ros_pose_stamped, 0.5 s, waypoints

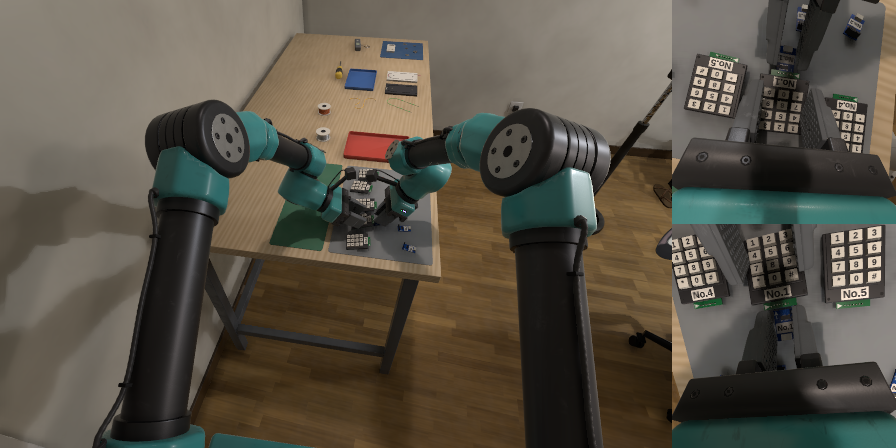R 701 -35 831, -3 50 -87, 100 9 1, 19. L 694 30 835, 10 -84 -54, -99 -11 -1, 39. Camera 48 10 1500, 67 9 -74, 13 -99 0
right_pose: {position: {x: 0.7012, y: -0.0346, z: 0.8308}, orientation: {x: -0.652, y: -0.713, z: -0.180, w: 0.187}}
right_gripper: {position: 0.0188}
left_pose: {position: {x: 0.6940, y: 0.0297, z: 0.8353}, orientation: {x: 0.651, y: -0.588, z: 0.362, w: 0.317}}
left_gripper: {position: 0.0389}

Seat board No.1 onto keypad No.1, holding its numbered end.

right_pose: {position: {x: 0.7013, y: -0.0354, z: 0.8274}, orientation: {x: -0.646, y: -0.707, z: -0.199, w: 0.209}}
right_gripper: {position: 0.0004}
left_pose: {position: {x: 0.6922, y: 0.0192, z: 0.8163}, orientation: {x: 0.659, y: -0.600, z: 0.344, w: 0.297}}
left_gripper: {position: 0.0014}
